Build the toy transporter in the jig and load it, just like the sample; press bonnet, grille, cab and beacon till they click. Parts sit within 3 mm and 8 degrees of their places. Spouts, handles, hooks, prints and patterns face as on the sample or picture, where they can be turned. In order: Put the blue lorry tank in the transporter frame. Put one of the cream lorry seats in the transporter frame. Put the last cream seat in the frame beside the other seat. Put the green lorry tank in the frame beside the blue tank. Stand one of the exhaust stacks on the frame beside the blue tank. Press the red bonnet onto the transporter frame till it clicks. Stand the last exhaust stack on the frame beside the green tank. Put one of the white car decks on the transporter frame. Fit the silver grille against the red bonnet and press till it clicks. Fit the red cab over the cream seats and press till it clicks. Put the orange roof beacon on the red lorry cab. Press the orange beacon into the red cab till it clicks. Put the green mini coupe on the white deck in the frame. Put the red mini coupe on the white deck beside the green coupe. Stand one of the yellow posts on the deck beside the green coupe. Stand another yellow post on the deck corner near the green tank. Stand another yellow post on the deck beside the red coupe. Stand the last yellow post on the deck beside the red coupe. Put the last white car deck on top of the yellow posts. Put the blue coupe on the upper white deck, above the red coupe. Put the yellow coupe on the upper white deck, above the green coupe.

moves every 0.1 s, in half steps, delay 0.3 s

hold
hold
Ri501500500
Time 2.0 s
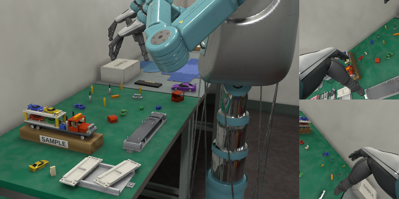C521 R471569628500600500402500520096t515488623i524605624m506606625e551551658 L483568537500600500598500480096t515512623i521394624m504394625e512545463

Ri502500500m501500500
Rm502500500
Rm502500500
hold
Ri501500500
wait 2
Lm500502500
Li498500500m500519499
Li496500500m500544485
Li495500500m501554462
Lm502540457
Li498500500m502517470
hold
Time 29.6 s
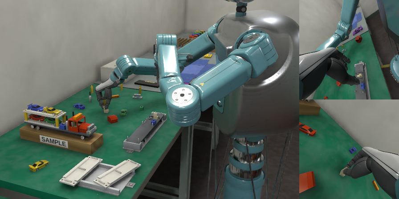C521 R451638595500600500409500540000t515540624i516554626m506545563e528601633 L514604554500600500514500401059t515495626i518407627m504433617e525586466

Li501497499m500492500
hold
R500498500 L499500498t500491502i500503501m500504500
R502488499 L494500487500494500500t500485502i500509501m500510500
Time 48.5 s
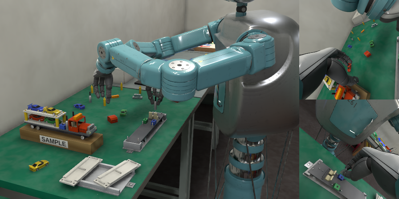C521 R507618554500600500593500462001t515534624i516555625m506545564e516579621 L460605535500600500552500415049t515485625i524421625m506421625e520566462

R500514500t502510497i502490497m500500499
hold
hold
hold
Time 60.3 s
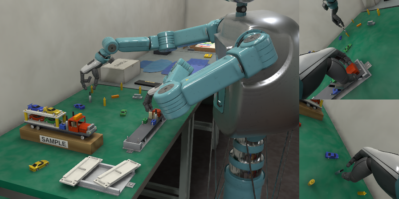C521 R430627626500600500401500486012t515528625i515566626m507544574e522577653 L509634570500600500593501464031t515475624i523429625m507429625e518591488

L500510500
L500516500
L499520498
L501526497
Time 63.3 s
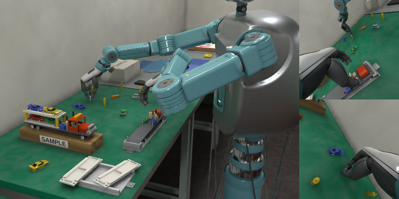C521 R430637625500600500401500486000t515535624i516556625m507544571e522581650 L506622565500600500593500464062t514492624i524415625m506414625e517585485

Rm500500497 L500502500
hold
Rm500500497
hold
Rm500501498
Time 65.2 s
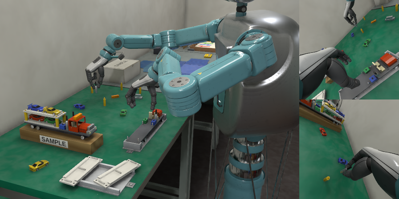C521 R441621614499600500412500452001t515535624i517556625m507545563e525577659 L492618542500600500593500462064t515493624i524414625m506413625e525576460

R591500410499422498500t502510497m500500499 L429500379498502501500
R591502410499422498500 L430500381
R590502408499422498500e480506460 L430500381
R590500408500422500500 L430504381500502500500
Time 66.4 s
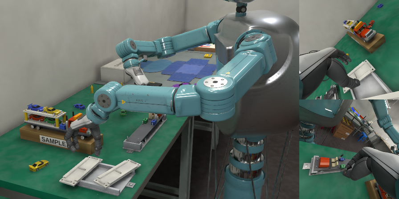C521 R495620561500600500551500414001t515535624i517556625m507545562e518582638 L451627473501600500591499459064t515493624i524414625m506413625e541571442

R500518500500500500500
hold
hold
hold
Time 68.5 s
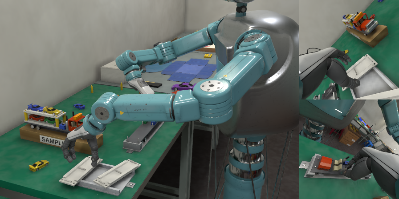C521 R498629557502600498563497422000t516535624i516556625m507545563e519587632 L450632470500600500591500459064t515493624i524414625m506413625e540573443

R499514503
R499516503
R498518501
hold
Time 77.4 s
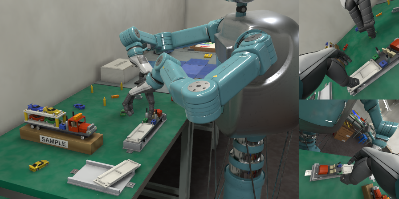C521 R498608563500600500549500413028t515517625i515576625m506544574e518577641 L493619529500600500593500464059t515490625i524416625m506416625e534575449

B501513458
B501515448
B501517439
B501519432
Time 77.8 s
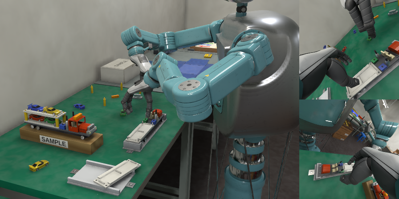C521 R498608568500600500543500410028t515517625i515576625m506544574e521577644 L490619534500600500591500458059t515490625i524416625m506416625e528575451

B501521428
B501522425
B501522425
B502521427
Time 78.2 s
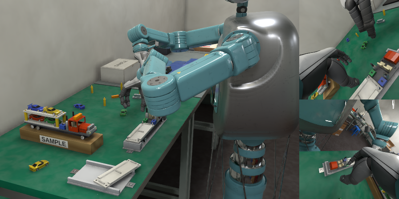C521 R500608580500600500525500403028t515517625i515576625m506544574e537577650 L486619549500600500581500441059t515490625i524416625m506416625e508575459

B502520431
B501518436
B501515444
B501513454
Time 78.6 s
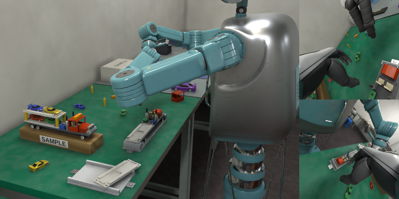C521 R505608594500600500503500400028t515517625i515576625m506544574e557577654 L485619566500600500566500425059t515490625i524416625m506416625e486575474

B500510466
B500506478
B500503490
hold
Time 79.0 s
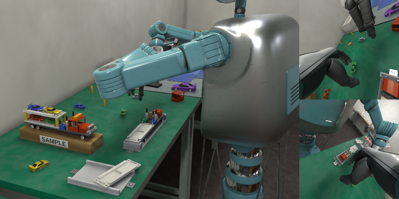C521 R511608603500600500487500401028t515517625i515576625m506544574e573577654 L487619579500600500553500415059t515490625i524416625m506416625e472575489

hold
hold
hold
hold
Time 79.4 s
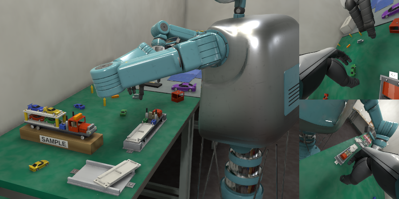C521 R512608605500600500484500401028t515517625i515576625m506544574e577577653 L487619581500600500550500414059t515490625i524416625m506416625e469575493

L500500500
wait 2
R496500505500508500500 L490486492500502500500t501502500i500498500m500498500
R490500514500516500500 L475470481500506500500
R480500528500532500500 L452446460500512500500i500499500
R471504539500546500500 L433432446500516500500t500501500
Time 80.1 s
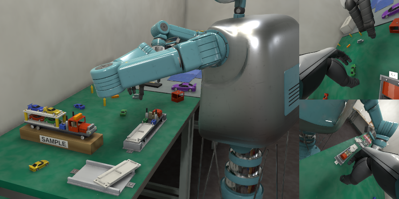C521 R512608605500600500484500401028t515517625i515576625m506544574e577577653 L487619581500600500550500414059t515490625i524416625m506416625e469575493

R462512552500558500500 L423440439500518500500
R456520561500566500500 L424460440500518500500
R452534566500568500500 L440482454500514500500
R452544566500568500500 L461494471500510500500
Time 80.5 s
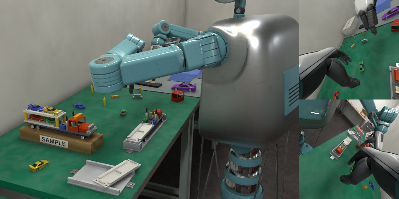C521 R506609612500600500453500411028t515517625i515576625m506544574e580577656 L474606571500600500541500409062t515492625i524414625m506414625e471566477

R452550566500570500500 L484500487
R454552564501570502500 L495500496
R455554559501566502500e499512496
R459552554501562502500
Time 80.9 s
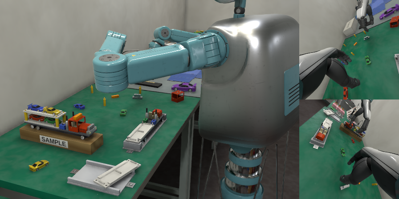C521 R498616625501600500420500439028t515517625i515576625m506544574e583579656 L465604564500600500534500406062t515492625i524414625m506414625e474563469

R467548544501552502500
R477542530501538502500
R487532516502522499500
R493520507502510499500
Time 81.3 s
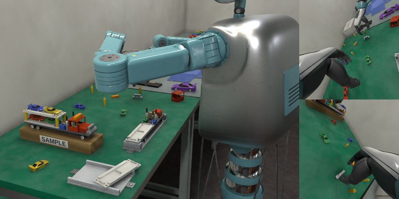C521 R488628638500600499401500486028t515517625i515576625m506544574e583583655 L465604564500600500534500406062t515492625i524414625m506414625e474563468

hold
hold
hold
hold
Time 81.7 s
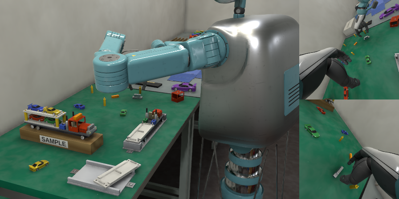C521 R486632640500600500400500496028t515517625i515576625m506544574e581585653 L465604564500600500534500406062t515492625i524414625m506414625e474563468

hold
R502500499 L502502499
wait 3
R501500497498506501500
R500502493498512501500
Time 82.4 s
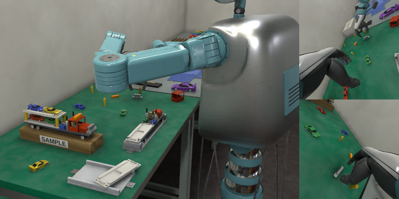C521 R486632640500600500400500496028t515517625i515576625m506544574e582585653 L465604564500600500534500406062t515492625i524414625m506414625e475563468

R501508490500518500500
R499516488500520500500
R499524491500514500500
R499530496
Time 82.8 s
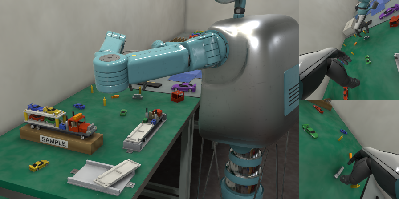C521 R486633639500600500400500502028t515517625i515576625m506544574e582585653 L465604564500600500534500406062t515492625i524414625m506414625e475563468

R500526500
R500518500t500504500i500497500
R500510500t500506500i500495500
Rt500506500i500495500
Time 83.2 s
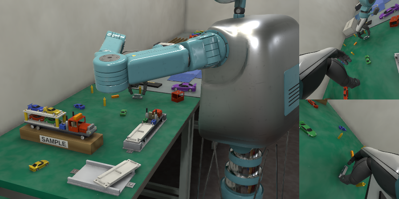C521 R486638638500600500400500510028t515517625i515576625m506544574e582588651 L465604564500600500534500406062t515492625i524414625m506414625e475563468

Rt500505500i500495500
Rt500505500i500495500
Rt500505500i500495500
Rt500503499i500496499
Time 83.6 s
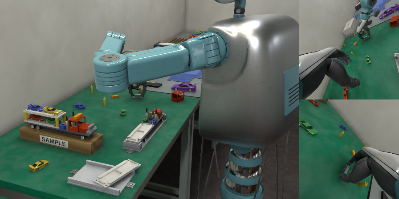C521 R486640638500600500400500510019t515523625i515571625m506544574e582589651 L465604564500600500534500406062t515492625i524414625m506414625e475563468

Rt500510497i501488497m500500497
Rt501518495i502482495
Rt502519494i503481494m500500497
R500494500t502520494i503481494m500500497
R501482497m500500497
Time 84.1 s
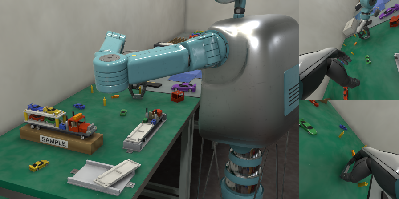C521 R486639638500600500400500510016t515525624i515569625m506544574e582589651 L465604564500600500534500406062t515492625i524414625m506414625e475563468

R506460487500502500500m500500497
R512436468500504500500m500500497
R523430441500508500500e498478508
R533444413500510500500m500500497e494488502
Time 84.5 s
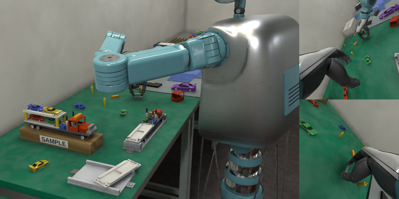C521 R486638638500600500400500510014t515527624i516568625m506544569e582589651 L465604564500600500534500406062t515492625i524414625m506414625e475563468

R541466393502512499500
R546486382502514499500m500500497
R548496378499514498500
R549500376499514498500
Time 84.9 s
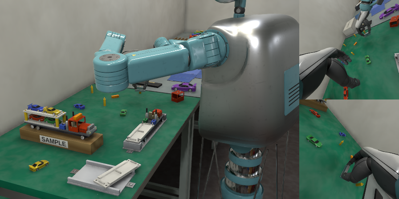C521 R492625623499600500401499516014t515527624i515568625m506544565e581586652 L465604564500600500534500406062t515492625i524414625m506414625e475563468

R548502378499514498500m500501499e457524447
R545502381500514500500e454520439
R539506397500512500500
R532516416499510498500
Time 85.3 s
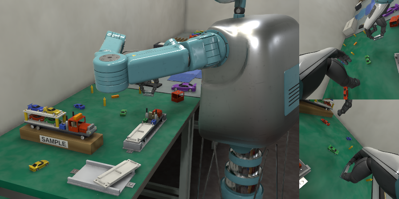C521 R501624601500600500403500525014t515527624i515568625m506544563e576591646 L465604564500600500534500406062t515492625i524414625m506414625e475563468

R523524444499506498500 L501500502
R512526471
R504522488
hold
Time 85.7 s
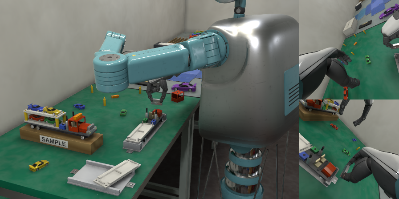C521 R509625579500600500406500533015t515527624i515568625m506545563e568595633 L465604564500600500534500406062t515492625i524414625m506414625e475563468

hold
hold
R501500502
hold
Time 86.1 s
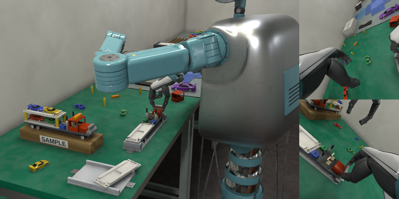C521 R511629575500600500406500534015t515527624i515568625m506545563e568598630 L465604564500600500534500406062t515492625i524414625m506414625e474563468

R500502500498502501500
R499504498497502502500
R499506498497502502500
R500508500
R500508500
R500510500
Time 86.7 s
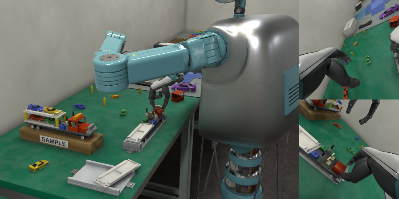C521 R511630575499600499406500535015t515527624i515568625m506545563e569599630 L465604564500600500534500406062t515492625i524414625m506414625e474563468

R500510500
R500510500
R500506500
hold
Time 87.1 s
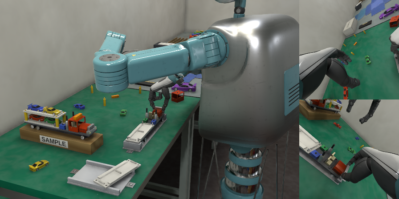C521 R511631575499600498407499536015t515527624i515568625m506545563e569600630 L465604564500600500534500406062t515492625i524414625m506414625e475563468

hold
R500510500
R500514500
R501520502
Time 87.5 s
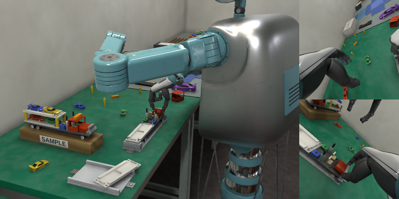C521 R511632575498600498407499535015t515527624i515568625m506545563e570600630 L465604564500600500534500406062t515492625i524414625m506414625e475563468

R501524502
R501528502
R501532502
R503534501501500497500
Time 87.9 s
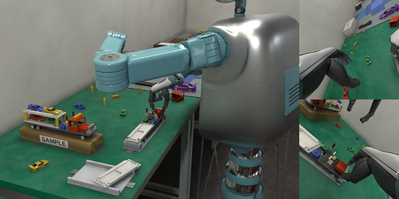C521 R511633575497600498407498536015t515526624i515567625m506545563e570600630 L466604564500600500534500406062t515492625i524414625m506414625e475563468

R504536502
hold
hold
R504526502
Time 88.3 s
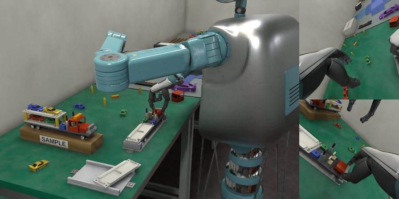C521 R510633575498600497407499535015t515527624i515568625m506545563e570600630 L466604564500600500534500406062t515492625i524414625m506414625e475563468

R504516502e498498501
R503508501
R503500501t501515496i502486496
R503498501t500505499i500495499
Rt500499500i500501500
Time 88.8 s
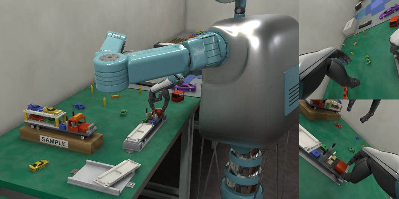C521 R510633575498600497407499535015t515527624i515568625m506545563e570600630 L465604564500600500534500406062t515492625i524414625m506414625e474563468

R500496500t500499500i500501500
R500496500t500498500i500501500
R500496500t500498500i500502500
R500494500t500498500
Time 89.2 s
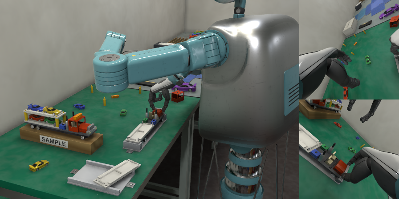C521 R511632575499600498407500536016t515526624i515569625m506545563e570600630 L465604564500600500534500406062t515492625i524414625m506414625e474563468

R501484502502500499500
R503468505505500497500t500497500i500502500m500499505
R509440520503498498500t500492500i500507500m500499506e486468519 L508502509498504501500
R517418544502496499500m500500506e491434552 L521500520498510501500
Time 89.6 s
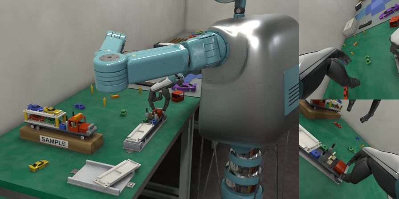C521 R511632575499600498407500536020t515523624i515571625m506545563e569599630 L465604564500600500534500406062t515492625i524414625m506414625e475563468

R531408578500494500500m500500506e509392595 L538500539500520500500
R542408602500494500500m500500505e539366619 L555500557500528500500
R550426618500494500500m500500504e581396617 L572506575500536500500
R553450626500494500500m500500502e616440601 L585510587500540500500e474516594
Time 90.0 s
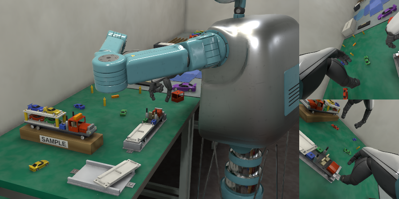C521 R513620579500600500406500534029t515517624i515577625m506544568e567592635 L467604566500600499531500405062t515492625i524414625m506414625e474563470

R555476629501492497500 L590520591500542500500e479520605
R554492627501492497500e650494563 L591526593500540500500e485524611
R552500629500492500500 L590534591502540499500
R552502629500492500500 L592536590502542499500
